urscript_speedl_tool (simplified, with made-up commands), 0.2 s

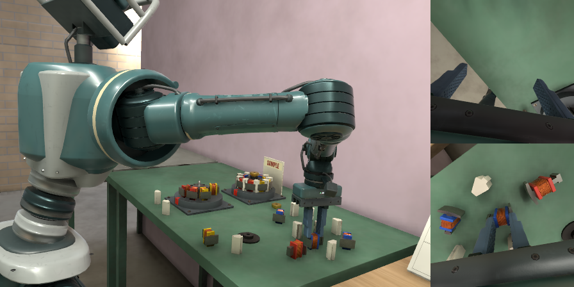R 262 342 831, 1 100 0, -96 1 -27, 23. L -251 255 1327, 0 100 0, 97 -1 -25, 110. Base. Camera 1206, 1 16 99, 100 -5 0

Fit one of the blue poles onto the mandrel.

right: speedl(in_tool([0.004, 0.001, 0.003, 0.00, 0.00, 0.00]), a=5)
right: rq_move(255)
left: speedl(in_tool([0.000, 0.000, 0.000, 0.00, 0.00, 0.00]), a=5)
left: rq_move(0)
set_base([0.000, 0.000, 0.00])
